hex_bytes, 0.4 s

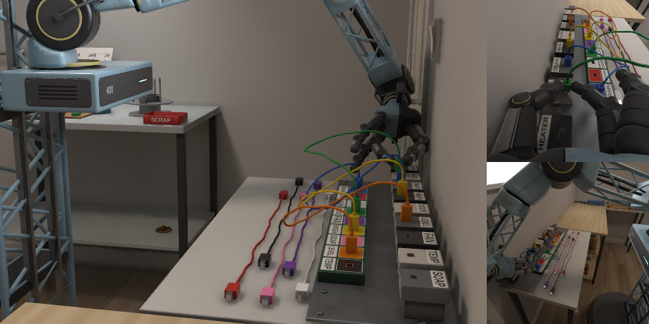R 344 301 1363, -15 50 -85, -98 1 17, 12, tips 0 -20 175, 30 94 176, 0 15 178, -30 94 176. Base. Camera 394, 0 22 97, 100 0 0

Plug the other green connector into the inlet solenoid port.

7FE7F57FB800800800FF280081D7F18008008008007D37DF800800800800800800
